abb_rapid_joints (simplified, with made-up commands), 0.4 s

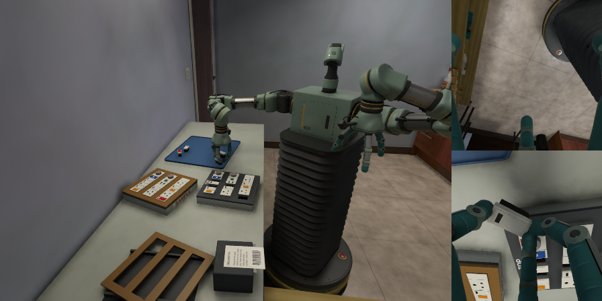R joints 82 59 -79 117 -132 119 115, 429 -302 95, 0 -1 -100, 13 99 -1, 29, tips 0 -48 147, 6 7 145, -6 7 144. L joints 117 58 -82 121 -113 138 -74, 356 279 295, 0 0 -100, 0 -100 0, 142, tips 0 82 147, 71 -41 147, -71 -41 147. Torso joints 324. Base. Camera 1161 496 658, -62 -65 -43, -72 70 -1
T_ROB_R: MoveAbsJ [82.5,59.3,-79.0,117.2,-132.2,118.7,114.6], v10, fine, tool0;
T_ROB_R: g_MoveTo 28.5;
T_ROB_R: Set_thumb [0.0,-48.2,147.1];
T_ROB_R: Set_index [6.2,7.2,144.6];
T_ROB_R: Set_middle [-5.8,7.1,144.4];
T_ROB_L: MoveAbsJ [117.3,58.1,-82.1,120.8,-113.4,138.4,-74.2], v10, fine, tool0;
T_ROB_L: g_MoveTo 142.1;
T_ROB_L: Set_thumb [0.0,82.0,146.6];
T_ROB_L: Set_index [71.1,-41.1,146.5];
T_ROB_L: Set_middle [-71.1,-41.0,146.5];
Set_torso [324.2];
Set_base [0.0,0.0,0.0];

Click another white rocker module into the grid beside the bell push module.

T_ROB_R: MoveAbsJ [88.0,50.3,-85.4,108.9,-129.5,114.9,98.0], v150, fine, tool0;
T_ROB_R: g_MoveTo 13.3;
T_ROB_R: Set_thumb [0.0,-27.3,143.1];
T_ROB_R: Set_index [-3.8,-3.1,136.7];
T_ROB_R: Set_middle [4.3,-5.1,135.6];
T_ROB_L: MoveAbsJ [118.2,57.8,-82.3,120.1,-113.3,139.2,-75.0], v10, fine, tool0;
Set_torso [318.3];
